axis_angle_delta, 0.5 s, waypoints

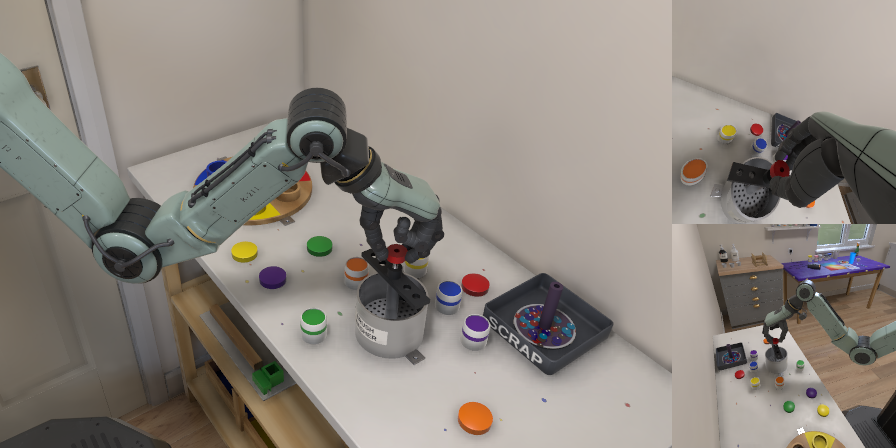R 575 -373 179, 0 1 -100, 93 -38 0, 22, tips 20 35 148, 31 77 150, 7 75 150, -14 52 67. Base. Camera 78 -927 796, 45 65 -61, 83 -56 2

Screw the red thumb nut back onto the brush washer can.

position: 0.0 0.0 -0.4; gripper: 0.7; thumb: 0.1 1.8 -0.5; index: -0.1 -0.8 -0.2; middle: 0.0 -0.9 -0.3; ring: 0.0 0.0 0.0
base: 0.0 0.0 0.0
